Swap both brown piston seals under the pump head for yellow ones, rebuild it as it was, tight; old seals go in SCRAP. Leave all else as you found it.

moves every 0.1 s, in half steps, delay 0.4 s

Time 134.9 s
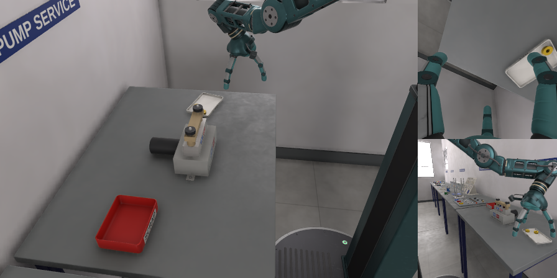C538 R520646528500600500401500515148t500416653i573542653m427542653e543574480

hold
R500504502504502502500t500506500i495497500m505497500
R500508504508506504500t500512500i490494500m510494500
R502512504514510507500t500511500i490494500m510494500
R502514506518512511500t500509500i491495500m509495500
R506514504519516513500t500506500i491495500m509495500
R508512506523520515500t500505500i491495500m509495500
R508508506525522515500t500505500i491495500m509495500
R510502504527524517500t500507500i491495500m509495500
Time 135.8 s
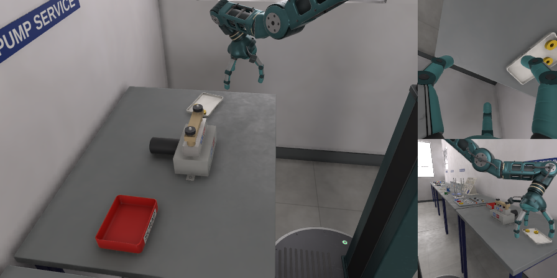C538 R520648529497600508402495520127t500428653i562536653m438536653e545578478

R512496502525524517500t500508500i490494500m510494500
R514492503523526517500t500508500i490494500m510494500
R516488503523526517500t500508500i490494500m510494500
R518484503521526517500t500508500i490494500m510494500
R518480503519528517500t500508500i489494500m511494500
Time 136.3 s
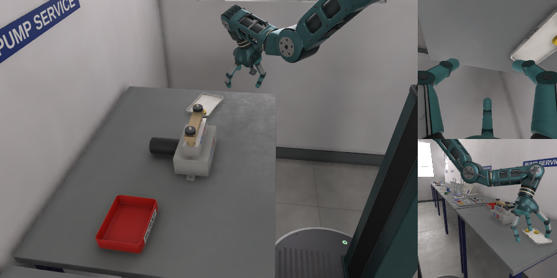C538 R522650531486594531410475536100t500438653i549528653m451528653e553590468

R516476503519530519500t500510500i489494500m511494500
R516476503519530519500t500512500i494496500m506496500
R518476505517530517500t500512500i495497500m505497500
R516474505515530517500t500513500i496498500m504498500
R516474507513530519500t500506498i491495497m509495497
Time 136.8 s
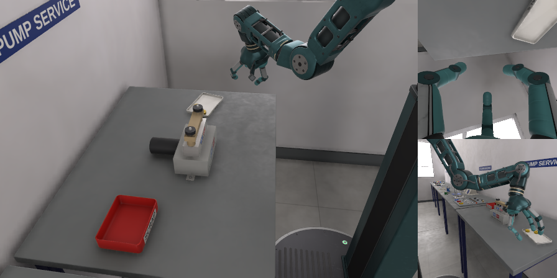C538 R526645533483583553426454549067t500451653i533519653m467519653e561598459

R516476507513532519500t500521492i473484486m527484486
R516474509511532518500t500502499i498499499m502499499
R516476509511532518500t500512496i490494495m510494495
R516478511509534516500t500493504i514508506m486508506
R514478511507534516500
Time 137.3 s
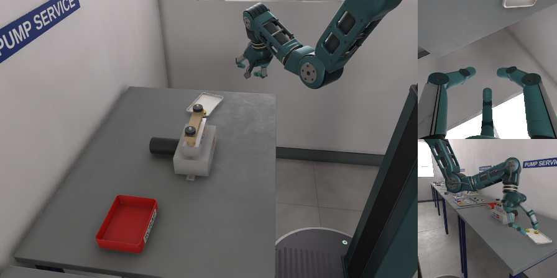C538 R531638535488571569451435559039t500468652i522513651m478513651e566602453

R512478512507534518500i512507505m488507505
R512482510505534518500
R512482510505534518500
R512482510503534518500
R512484508503534518500
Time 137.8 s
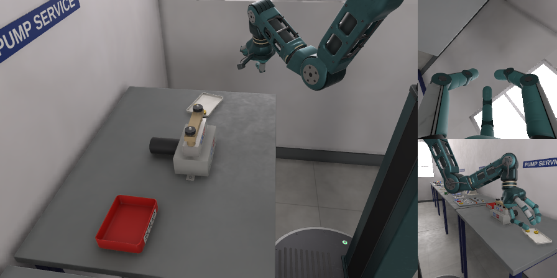C538 R535631538500564577482424563036t500472652i522513651m478513651e567603452

R510486508501534516500
R510488508501534516500
R508488506499534518500
R508490504499534518500
R506490504499534518500
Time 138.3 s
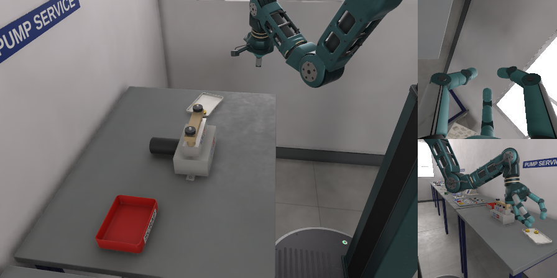C538 R539627540514562577515422560042t500471653i525515653m475515653e567602454

R506490502499534518500
R506490500497534518500
R504492498497534518500
R504492496497534518500
R504494492495534518500
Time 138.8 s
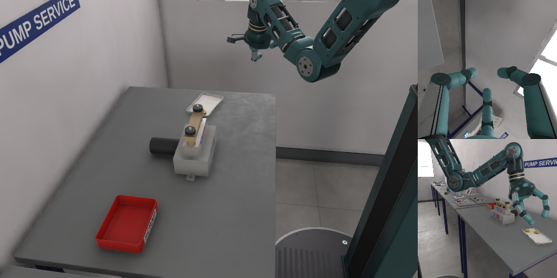C538 R541624541527566570546427551042t500471653i525515653m475515653e565600458

R502492492495534518500
R500492490495534518500
R498494488495534520500
R499494486495532520500
R499494484493532520500
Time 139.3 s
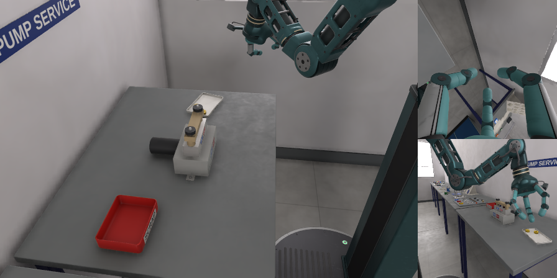C538 R543622540536573557571438534042t500471653i525515653m475515653e564598461

R497494482493532520500
R495492480493532520500
R493492478493532520500
R493492476491532522500
R491494476491532522500
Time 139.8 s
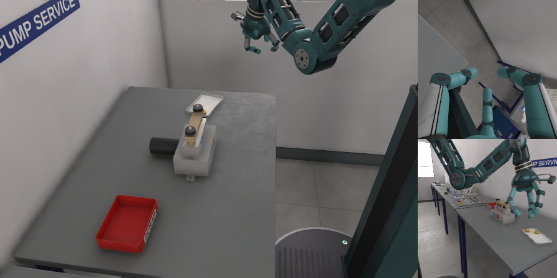C538 R542621536538583542588454512042t500471653i525515653m475515653e564597464

R491492474491532522500
R489492472491530522500
R487490469491530522500
R487490467489530522500
R485488467489528524500
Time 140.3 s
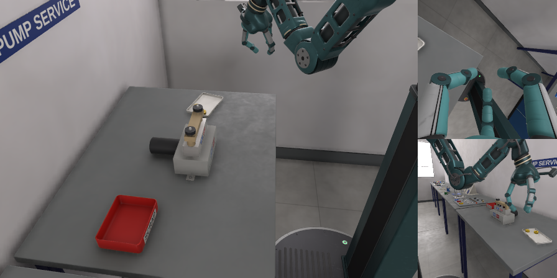C538 R540619529531592525595472487042t500471653i525515653m475515653e565597464

R485486467489528524500
R485486469489526524500
R485488469489524520500
R487490475491518516500
R491492482494512512500
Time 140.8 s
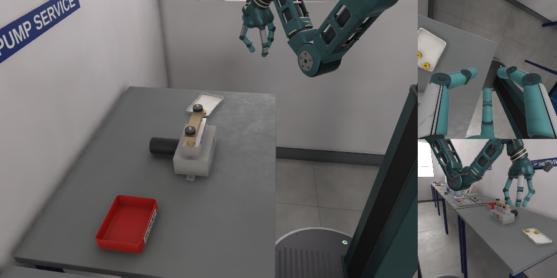C538 R536616520515598510592490463042t500471653i525515653m475515653e567598462

R494494490496508508500
hold
hold
hold
B500500504
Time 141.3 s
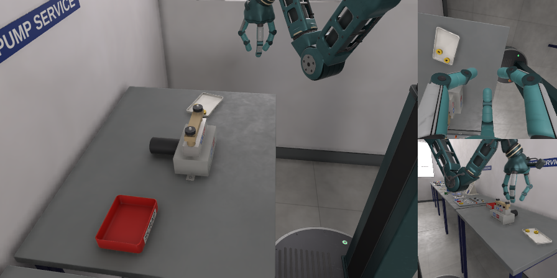C538 R532614514501600501585500448042t500471653i525515653m475515653e569600460

B502500513
B504500527
R498500498 B505500541
B506500553
R496500498 B507500562
R498500498 B509501569
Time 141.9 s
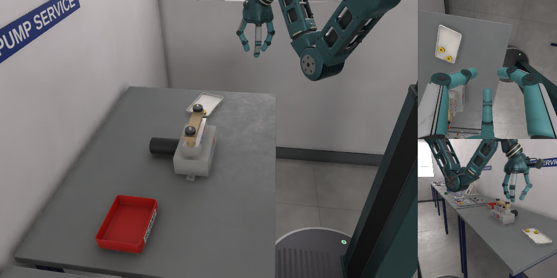C538 R530613512500600500586500449042t500471653i525515653m475515653e568600460

B509501574
B509501577
B509501576
R501500498 B509501573
B509501567
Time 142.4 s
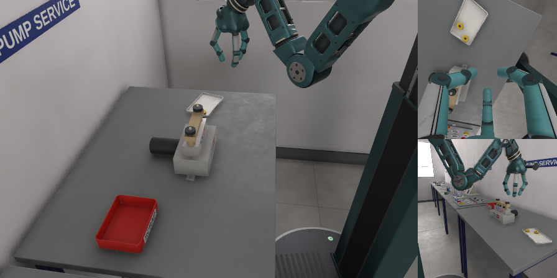C538 R508613493500600500595500469042t500471653i525515653m475515653e558600452

B508500560
B506500550
B504500538
R502498504 B503500525
B502500512
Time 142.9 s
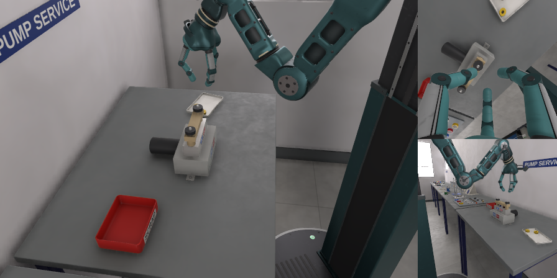C538 R488613465500600500600500496042t500471653i525515653m475515653e547600438

R502500504
hold
hold
hold
hold
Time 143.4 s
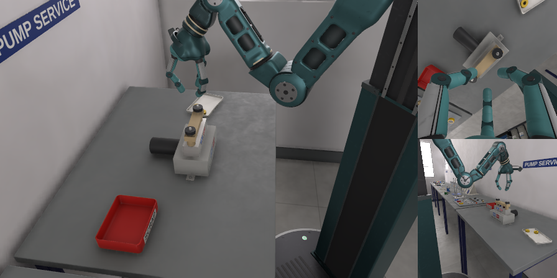C538 R483613453500600500600500506042t500471653i525515653m475515653e543600431

hold
R500492500e500492500
R500476500e500476500
R500462500e500462500
R500456500e500456500
R500458500e500456500
R500468500e501466498
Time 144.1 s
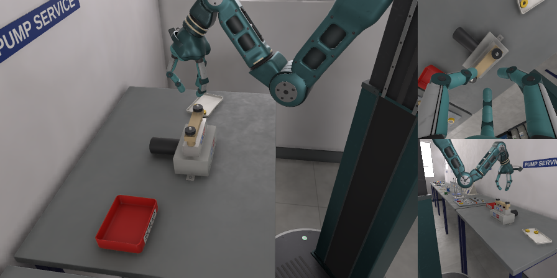C538 R483613453500600500600500506042t500471653i525515653m475515653e543599431

hold
hold
R500500500
hold
hold
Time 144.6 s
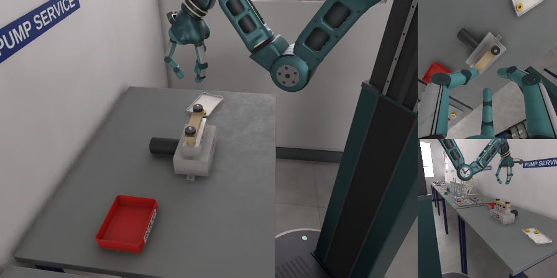C538 R483602453500600500600500506042t500471653i525515653m475515653e543589431

R502512504500502500500
R503526510500506500500
R503546515500514500500
R503562520500520500500
R505576524500526500500
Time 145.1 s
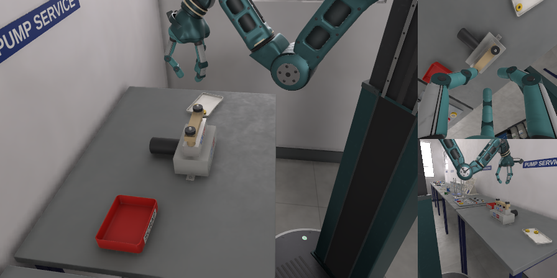C538 R483602453500600500600500506042t500471653i525515653m475515653e543589431

R505582526500530500500
R506574525502526501500
R504562521502518501500
R502548514502510501500
R501538506
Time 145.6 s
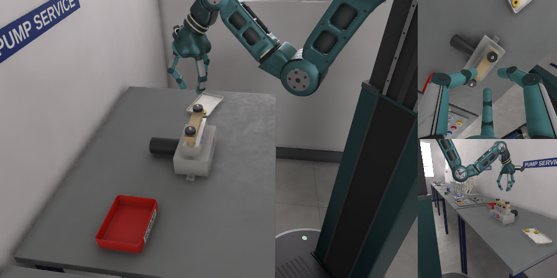C538 R484616458500600500600500492042t500471653i525515653m475515653e550592428

R500530500500502500500
R500524500
R500514500
hold
hold
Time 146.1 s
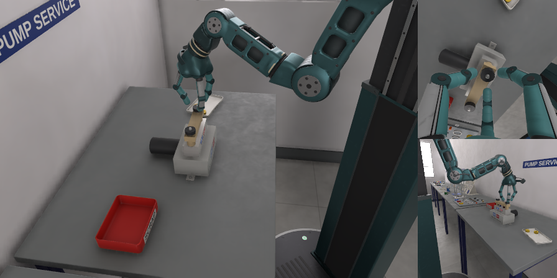C538 R484631462500600500597500477042t500471653i525515653m475515653e555594426

hold
Rt500505500i495497500m505497500
R500502500
Rt500505500i495497500m505497500
Rt500505500i495497500m505497500
Rt500505500i495497500m505497500
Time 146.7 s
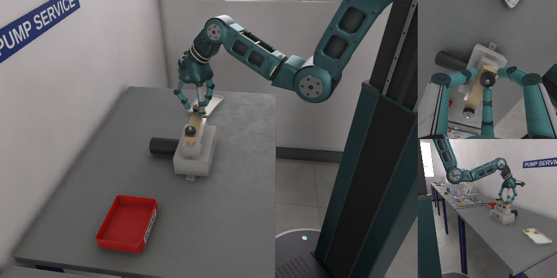C538 R484635462500600500597500476042t500471653i525515653m475515653e556594425

Rt500505500i495497500m505497500
Rt500508497i490494495m510494495
R501500498500494500500t500525486i470482478m531482478
R501500498500460500500t500538472i456475456m544475456
R501498498500424500500t500541468i454473449m547473448
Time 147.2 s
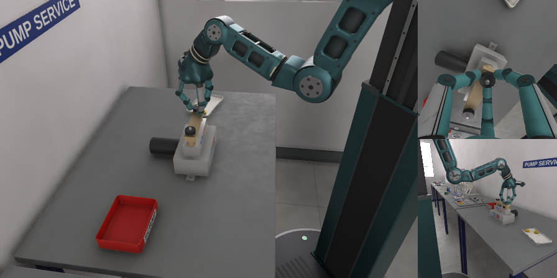C538 R484635462500600500597500476026t500479653i518511653m482511653e556594425

R501498498500406500500
R501496498499402502500t500539470i455474451
R503496500499402502500m547473449
R503496500499410502500
R503496500500442500500
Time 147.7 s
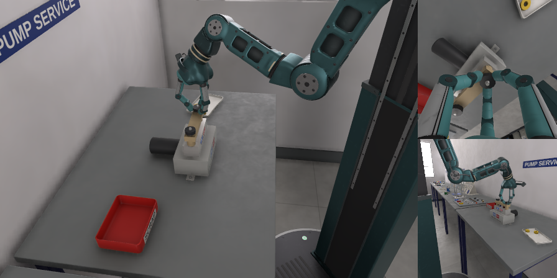C538 R484635463501600500599499512021t500482651i516509651m483510652e555594427

hold
R503496500500496500500
hold
Rt500531480i462479467m540477465
Rt500511495i485491492m516491492
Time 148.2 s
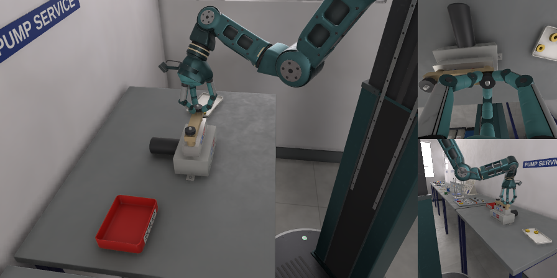C538 R484635462500600500568500574021t500482651i516509651m483510652e548589435

Rt500499500i500500501m500500501
Rt500499500i501500500m499500500
Rt500499499i501500499m499501499
Rt500499499i501500499m499501499
Rt500496499i504503499m495503499
Rt500491501i508505500m493504500
hold
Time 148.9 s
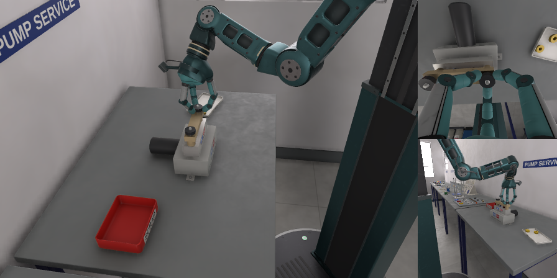C538 R484635462500600500567500574026t500479652i518510653m481511653e547589435

Rt500496501i504502501
hold
R503496502500504500500
R511492506500508500500
R531494506500510500500
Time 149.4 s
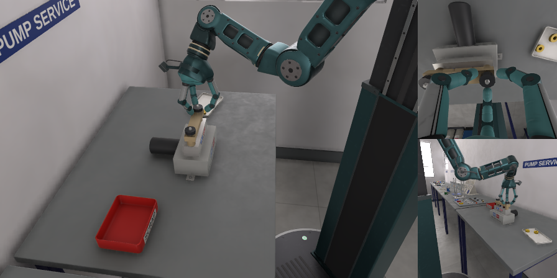C538 R485635462500600500568500574042t500471652i525514652m475514652e547589435

R548496507500510500500
R552498517500510500500
R546500533500510500500
R514500544500510500500t500507498
R481500544500510500500t500507498
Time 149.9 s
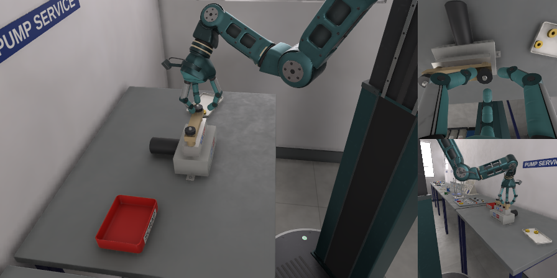C538 R487634463500600500571500571045t500469653i526515653m474515652e550590435

R449498527502510501500t500503499
R438500498501510498500
R454500467501510498500t500496502
R481498450500510500500t500493503
R521500450499510502500t500492503
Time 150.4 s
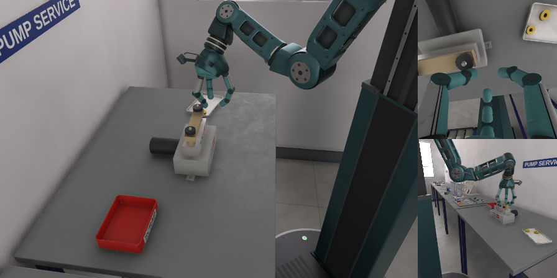C538 R495634470500600499577501564042t500473651i526515653m474515652e553591436

R552502465500508500500t500494502
R563502493500508500500
R554502521498510499500
R524502541500512497500t500505499
R487500546501510498500t500506498
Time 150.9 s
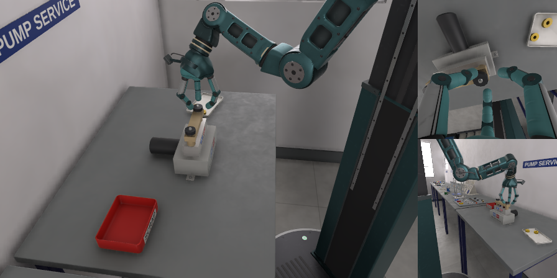C538 R486633464500600500582500557044t500469653i526515653m474515652e551591434

R453498532502510501500t500503499
R438500508500510500500
R449500478500510500500
R471500455500510500500t500491503
R510500447500510500500t500491503
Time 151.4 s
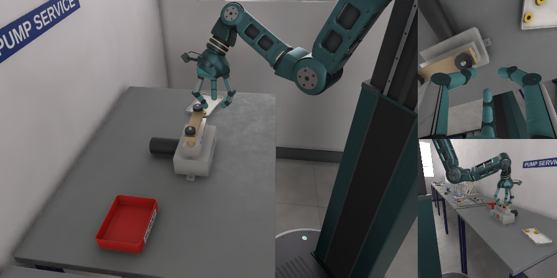C538 R496633468500600500587500550043t500472652i526515653m474515652e556593433

R543502454500510500500t500492502
R559502482500508500500
R559502512500508500500t500502499
R532502534500510500500t500506499
R496500548501512498500t500508498
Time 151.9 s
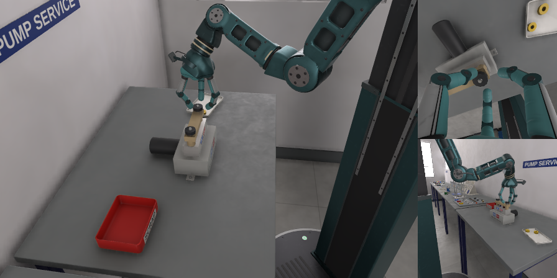C538 R487633464500600500591500541045t500468653i526515653m474515652e553592431

R461500548503512500500t500507499
R438500525500512500500
R443500492500512500500t500495502
R462498461500510500500t500491503
R501500446500510500500t500491502
